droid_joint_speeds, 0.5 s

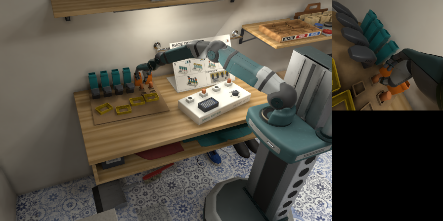R joints 61 66 54 13 0, 465 -688 881, 8 -15 -99, 49 -86 17, 31, tips 15 24 125, 23 70 126, 6 70 125. Torso joints 628. Base. Camera 848 669 1751, -29 -73 -62, -93 37 1

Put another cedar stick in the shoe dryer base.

[0.00, 0.08, -0.04, -0.03, 0.02, 0.68, 0.000, 0.000, 0.000, 0.000, 0.000, 0.000, 0.000, 0.000, 0.000, 0.000, 0.000, 0.000, 0.000]
